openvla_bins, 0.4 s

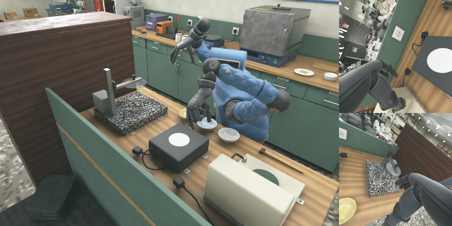R 78 -296 1249, 0 84 54, -100 0 0, 96, tips 17 -13 122, 29 106 123, 6 107 125, -18 107 121. L 127 39 870, 31 92 24, 84 -38 39, 38, tips 17 -9 124, 27 -84 125, 6 -43 75, -13 -40 67. Camera 741, 1 -84 -54

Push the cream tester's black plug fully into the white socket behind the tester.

128 128 128 128 128 128 255 128 128 128 128 128 128 128 128 128 128 128 128 95 191 116 94 98 84 101 128 128 128 128 129 128 128 128 128 128 128 128
